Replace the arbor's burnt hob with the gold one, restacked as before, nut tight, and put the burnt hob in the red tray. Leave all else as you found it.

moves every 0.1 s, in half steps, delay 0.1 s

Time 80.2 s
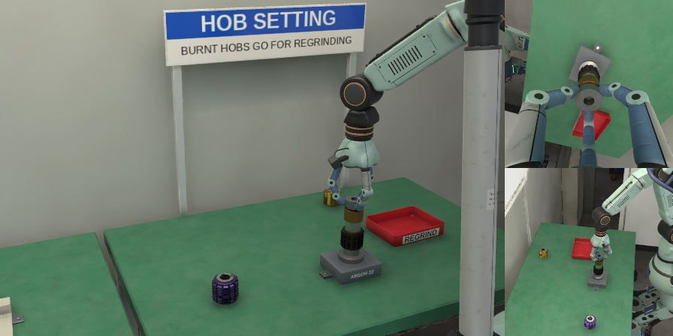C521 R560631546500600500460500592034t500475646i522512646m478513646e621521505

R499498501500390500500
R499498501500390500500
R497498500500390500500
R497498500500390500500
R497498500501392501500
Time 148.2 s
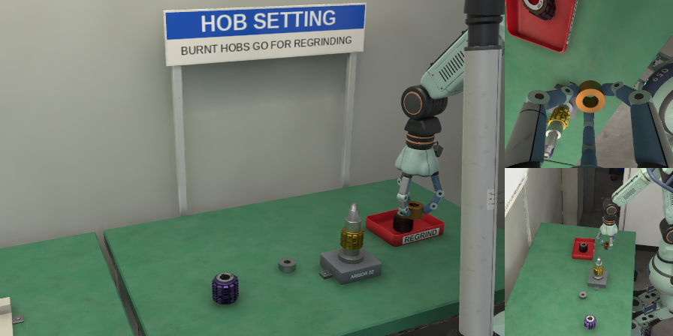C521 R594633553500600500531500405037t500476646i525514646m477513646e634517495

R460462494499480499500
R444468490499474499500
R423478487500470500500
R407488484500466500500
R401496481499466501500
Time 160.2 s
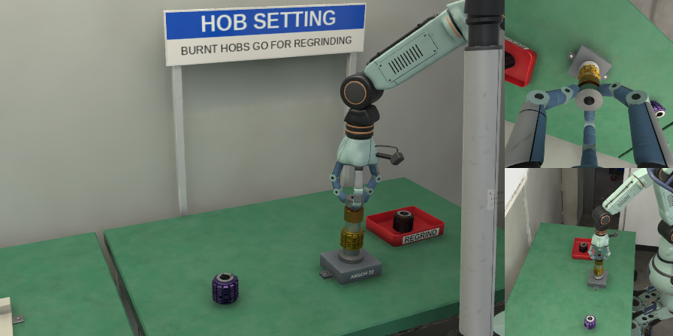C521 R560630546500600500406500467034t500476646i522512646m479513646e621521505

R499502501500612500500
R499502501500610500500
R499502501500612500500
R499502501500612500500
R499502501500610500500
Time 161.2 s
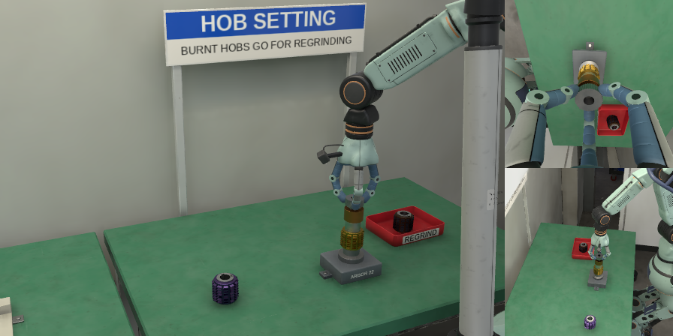C521 R560630546500600500517500598034t500475646i522512646m479513646e621521505

R500502500501610501500
R500502500500612500500
R499502501500610500500
R499502501500608500500
R500502500500606500500t500519491i475487486m524486486
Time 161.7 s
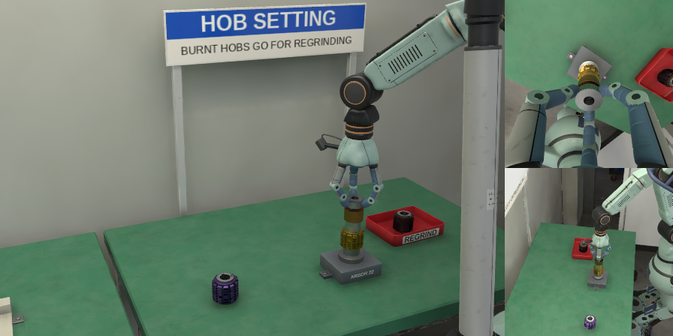C521 R560630546500600500594500534034t500475646i522512646m479513646e621521505

R500502500500586500500t500506498i491495497m509495497
R500502500500558500500t500499500i501500500m499500500
R500502500500510500500t500497500i502501500m497501500
R500502500500464500500t500496500i503502500m496502500
R500502500500424500500
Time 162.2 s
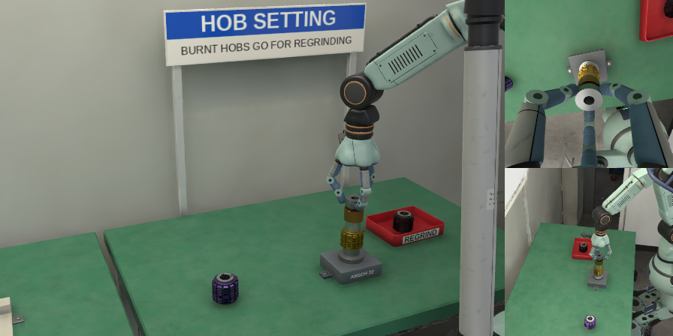C521 R560630546500600500597500478039t500472646i524514646m476514646e621521505

R500500500500402500500
R500500500500392500500i502501500
R499500501500390500500t500499500m499500500
R499500501500390500500t500498500m499500500
R500500500500390500500i501501500
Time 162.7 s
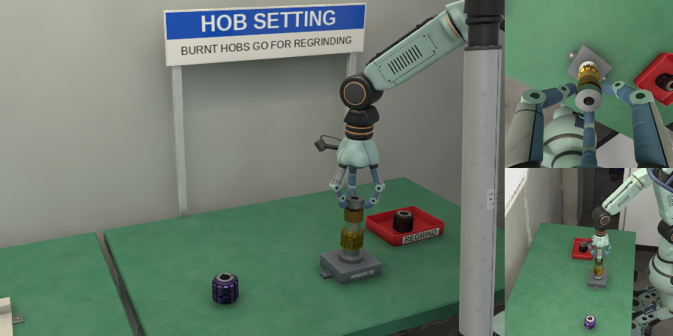C521 R560630546500600500575500566045t500470646i527515646m474516646e621521505

R501500499500390500500m499500500
R500500500500390500500
R500500500500390500500
R500500500500390500500
R500500500500390500500
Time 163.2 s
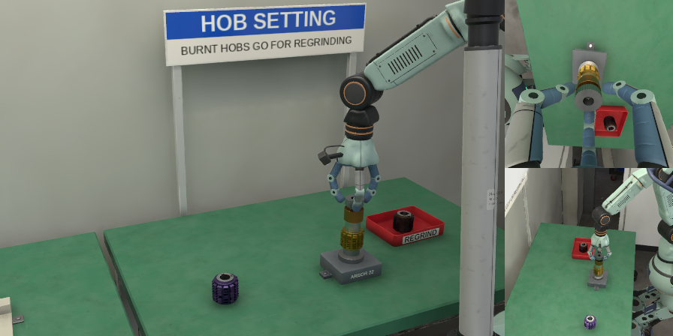C521 R560630546500600500491500600047t500468646i528516646m473516646e621521505

R500500500500390500500
R500500500500392500500
R500500500500392500500
R500500500500392500500
R500498500500388500500
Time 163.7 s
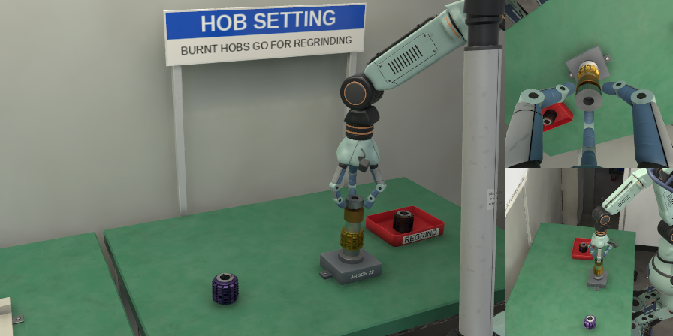C521 R560630546500600500410500544047t500468646i528516646m473516646e621521505

R500498500501388499500
R500500500501390499500
R500500500500392500500
R500500500500390500500
R500500500500390500500
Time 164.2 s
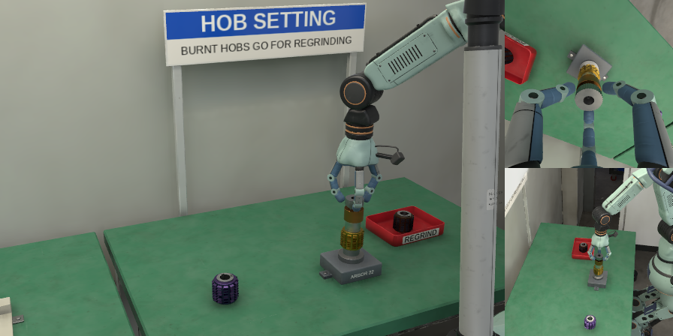C521 R560630546500600500417500444047t500468646i528516646m473516646e621521505

R500500500500390500500
R500500500500392500500
R500500500500392500500
R500500500500390500500
R500500500500394500500t500504500i496498500m504498500
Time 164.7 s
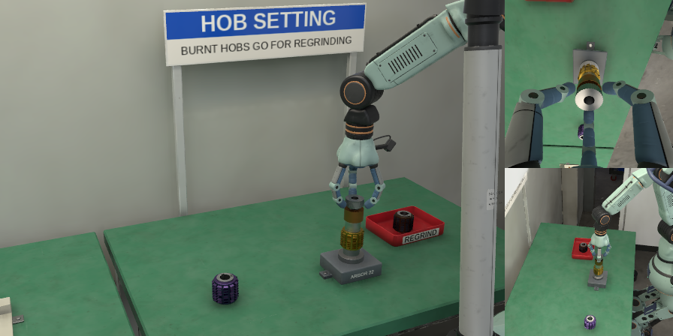C521 R560630546500600500506500400047t500468646i528516646m473516646e621521505

R500500500500412500500
R500500500500438500500i496498500
R500500500500466500500t500504500i496498500m504498500
Ri496498500m504498500
Rt500504500i501500500m499500500
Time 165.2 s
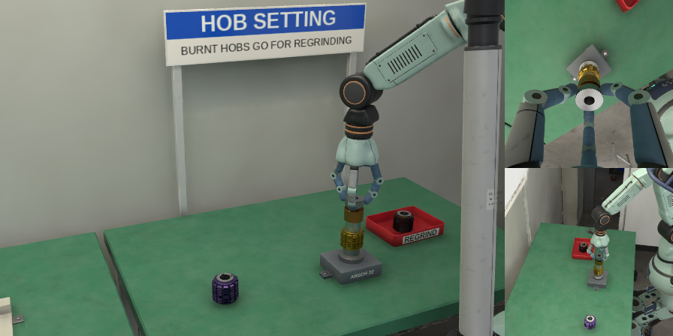C521 R560630546500600499569500428039t500473646i524514647m476514646e621521505

Rt500504498i493495497m507496497
R500500500500504500500t500514494i480488490m520489490
R500500500500522500500t500523488i469482481m530483481
R500500500501548501500t500525487i468482479m532482479
R500500500500578500500t500524488m530482480
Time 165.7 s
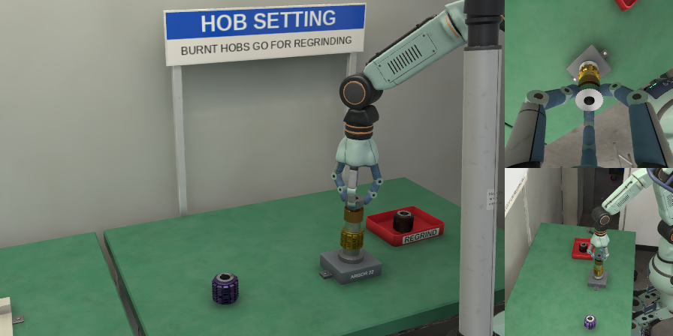C521 R560630546500600499564500423034t500475646i522513646m478513646e621521505

R500498500500598500500
R500498500500606500500
R500498500500608500500
R500498500500612500500
R500498500500610500500
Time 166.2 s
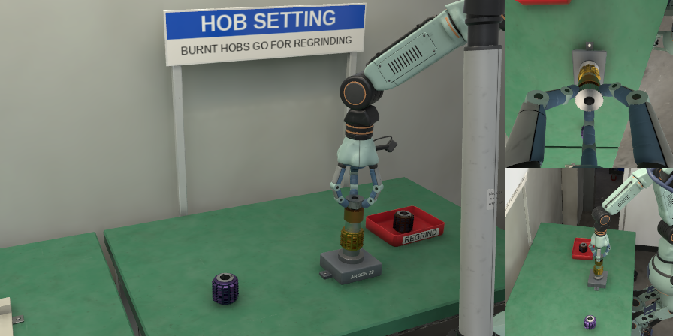C521 R560630546500600500481500402034t500475645i522513646m479513645e621521505

R500498500500610500500
R500498500500610500500
R500498500500612500500
R500498500500612500500
R500498500500610500500
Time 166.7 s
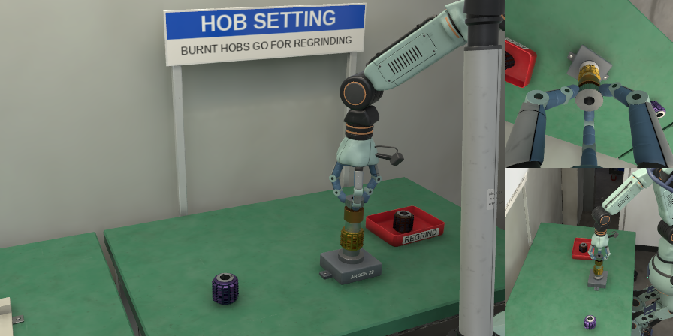C521 R560630546500600500403500478034t500475645i522513646m479513645e621521505

R499498499500608500500
R499498501500610500500
R499498501500610500500
R499498501501608501500
R499498501501612501500
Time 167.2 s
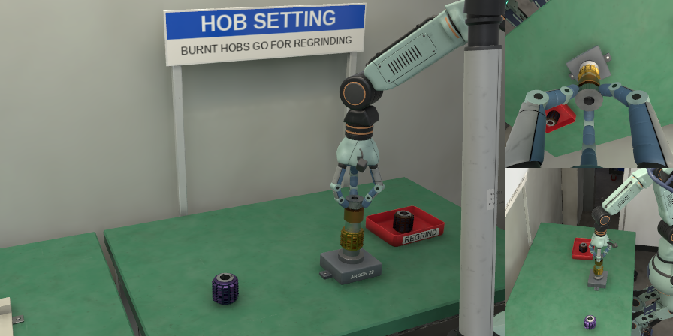C521 R560630546500600500431500573034t500475645i522512646m479512645e621521505

R499498501500610500500i468484480m530482481
R499498501500612500500
R499498501500610500500
R499498501501610501500
R499498501501610501500
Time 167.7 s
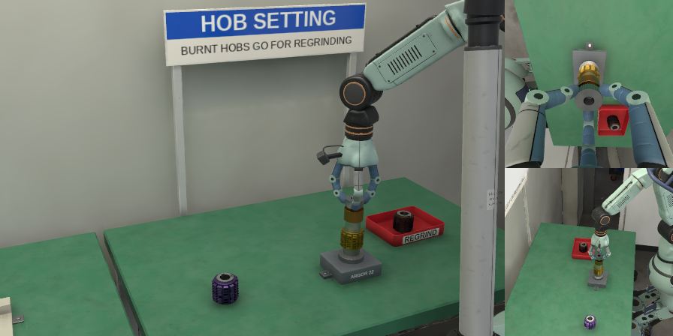C521 R560631546500600500518500598034t500475645i521513646m478512646e621521505

R500498500500610500500
R500498500500612500500
R500498500500610500500
R500498500500610500500
R500498500500606500500t500518492i476487487m525487487
